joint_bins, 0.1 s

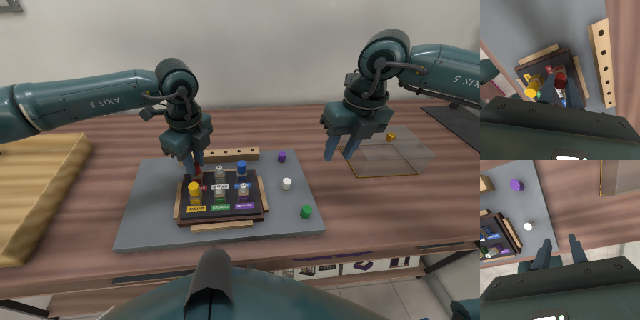R joints 96 59 -90 111 -85 93 -128, 425 -261 157, 0 0 -100, 0 -100 0, 34. L joints 90 24 -91 94 -90 89 -55, 463 63 114, 0 0 -100, 82 -58 0, 21. Torso joints 351. Base. Camera 110 -8 481, 70 -7 -71, -10 -99 0

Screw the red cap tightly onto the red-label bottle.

128 128 128 128 128 128 128 79 128 128 128 128 128 128 85 0 128 128 128 128
